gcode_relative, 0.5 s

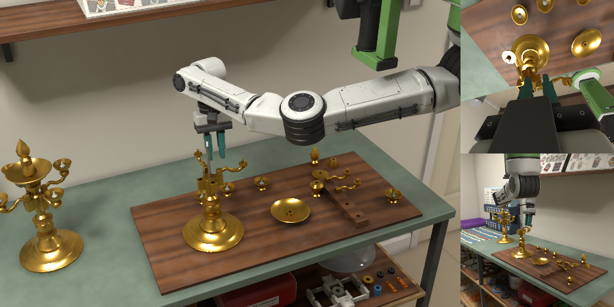R 694 470 250, -18 2 -98, -11 -99 0, 23. Base. Camera -475 847 1035, 79 -28 -54, -36 -93 -4

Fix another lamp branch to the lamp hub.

G91 G1 X10.7 Y-122.0 Z-48.5 A0.1 B0.6 C-30.6 S23.1
